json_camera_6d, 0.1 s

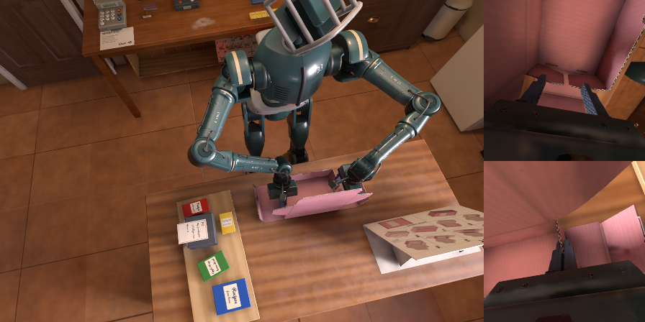R 169 190 1085, 10 81 58, -99 15 -4, 2. L 405 108 1072, 0 39 92, -15 -91 39, 68. Base. Camera 1984, -2 -39 -92
{"right": {"position": [0.169, 0.190, 1.085], "rotation": [0.122, 0.564, -0.817, -0.988, 0.152, -0.042], "gripper": 0.002}, "left": {"position": [0.405, 0.108, 1.072], "rotation": [-0.988, 0.143, -0.056, -0.154, -0.909, 0.388], "gripper": 0.068}, "base": [0.000, 0.000, 0.000]}

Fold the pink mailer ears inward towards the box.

{"right": {"position": [0.168, 0.192, 1.088], "rotation": [0.123, 0.574, -0.810, -0.988, 0.151, -0.042], "gripper": 0.019}, "left": {"position": [0.406, 0.109, 1.087], "rotation": [-0.988, 0.145, -0.053, -0.154, -0.910, 0.384], "gripper": 0.070}, "base": [0.000, 0.000, 0.000]}
